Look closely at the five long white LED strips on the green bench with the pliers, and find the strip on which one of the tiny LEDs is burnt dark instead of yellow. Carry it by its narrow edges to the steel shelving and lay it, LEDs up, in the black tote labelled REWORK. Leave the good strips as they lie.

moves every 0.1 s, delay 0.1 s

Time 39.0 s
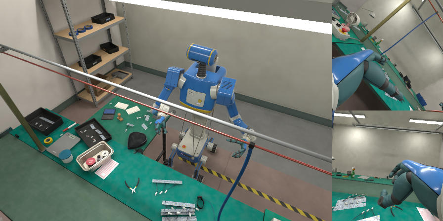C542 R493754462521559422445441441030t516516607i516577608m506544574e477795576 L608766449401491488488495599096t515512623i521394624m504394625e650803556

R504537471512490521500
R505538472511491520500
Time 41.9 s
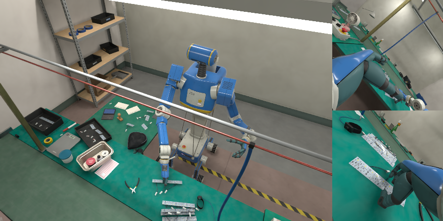C542 R498824418499599486494486401030t516516607i516577608m506544574e495762530 L608766448401491488488495599096t515512623i521394624m504394625e650803556

R500505502
hold
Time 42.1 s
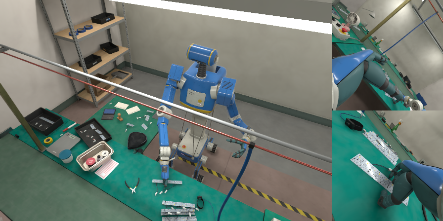C542 R498826418499599486494486401030t515516607i516577608m506544574e496762530 L608766449401491488488495599096t515512623i521394624m504394625e650803556

R499503502t501500500
hold
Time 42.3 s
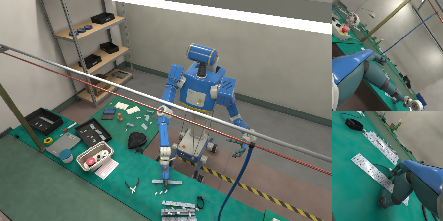C542 R498826418499599486494486401029t515517607i516577608m506544574e496762530 L608766449401491488488495599096t515512623i521394624m504394625e650803556

hold
Rt501501500i500498500
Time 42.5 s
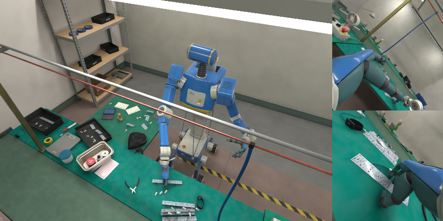C542 R498826418499599486494486401029t516517607i516577607m506544574e496762530 L608766449401491488488495599096t515512623i521394624m504394625e650803556

Rt501505500i501495500
hold
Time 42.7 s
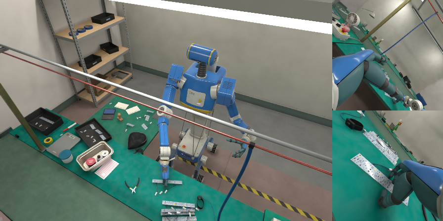C542 R498826419499599486494486401029t516517607i516577607m506544574e496762530 L608766449401491488488495599096t515512623i521394624m504394625e650803556

R499503501t501505500i501495500
Rt501505500i500495500
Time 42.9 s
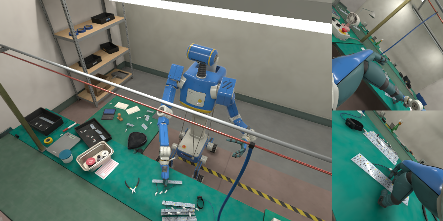C542 R498826419499599486494486401026t516518607i517573607m506544574e496762530 L608766449401491488488495599096t515512623i521394624m504394625e650803556

Ri500495500
Ri500495500
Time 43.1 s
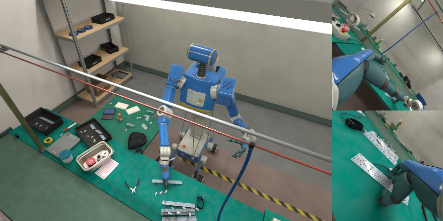C542 R498826419499599486494486401022t516520606i517570607m506544574e497761529 L608766449401491488488495599096t515512623i521394624m504394625e650803556

Ri501496500
Rt501504500i500501500
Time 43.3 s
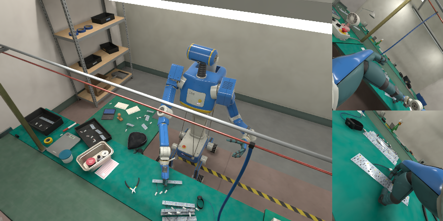C542 R498826418499599486494486401018t517523606i518567607m506544574e497761529 L608766449401491488488495599096t515512623i521394624m504394625e650803556

Rt501504500
Rt501505500
Rt501505500
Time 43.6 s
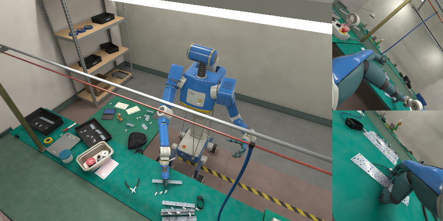C542 R498826418499599486494486401016t517525606i517568607m506544574e497762529 L608766449401491488488495599096t515512623i521394624m504394625e650803556

hold
Rt501503500
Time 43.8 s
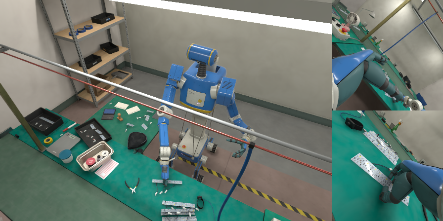C542 R498826418499599486494486401014t517527606i517568607m506544574e497762530 L608766449401491488488495599096t515512623i521394624m504394625e650803556

Rt500500499i500499501
Rt500502499i500496500m500500497
Rt501505498i501494498
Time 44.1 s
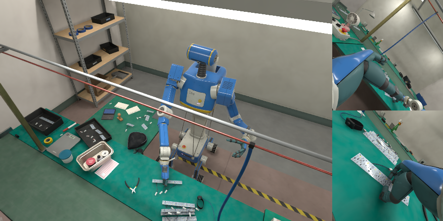C542 R498826418499599486494486401014t517527606i517568607m506544574e497762530 L608766449401491488488495599096t515512623i521394624m504394625e650803556

Rm500500497
Rt501508498i501494499m500500497
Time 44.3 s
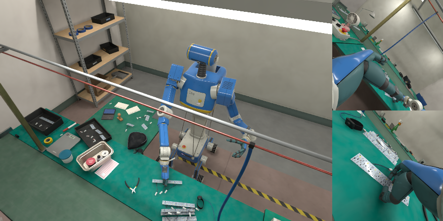C542 R498826418499599486494486401013t517527606i518566606m506544572e497762530 L608766449401491488488495599096t515512623i521394624m504394625e650803556

Rm500500497
Rm500500497
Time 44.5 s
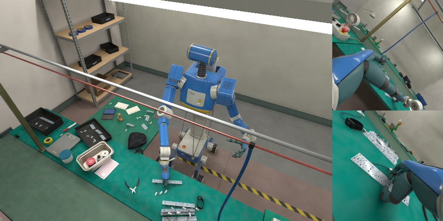C542 R498826418499599486494486401013t517527606i518566607m506544570e497762529 L608766449401491488488495599096t515512623i521394624m504394625e650803556

Ri501494498m500500497
hold
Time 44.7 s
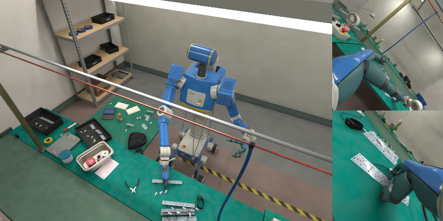C542 R498826418499599486494486401013t517527606i518566607m506544568e497762529 L608766449401491488488495599096t515512623i521394624m504394625e650803556

Rm500500497
hold
Rm500500497
hold
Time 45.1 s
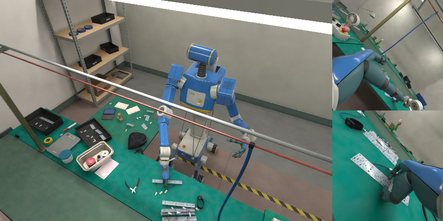C542 R498826418499599486494486401013t517528606i518566607m506544565e497762529 L608766449401491488488495599096t515512623i521394624m504394625e650803556

R500499502
R500495502m500501499
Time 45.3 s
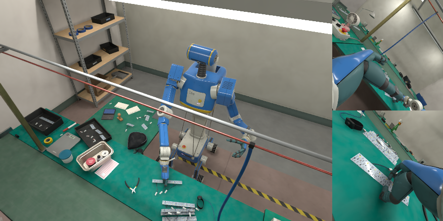C542 R498826418499599486494486401013t517528607i518566607m506544563e497762529 L608766449401491488488495599096t515512623i521394624m504394625e650803556

R499488502
R499480502
